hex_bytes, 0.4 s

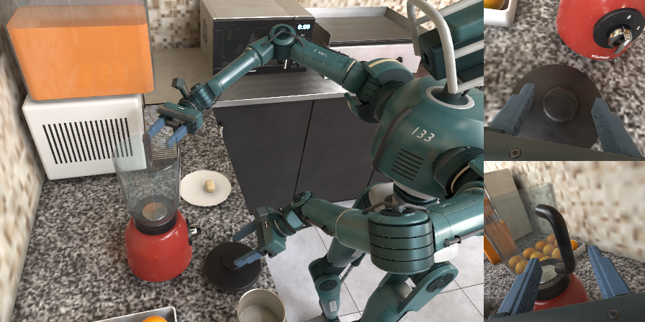R -176 547 744, -44 11 -89, -90 2 44, 54. L 36 744 566, -71 70 -5, -7 -1 100, 66. Camera 832, 4 63 77, 100 -6 0

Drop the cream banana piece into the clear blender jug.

60B73A59B5DC5898A052D8EB78740680080080017E
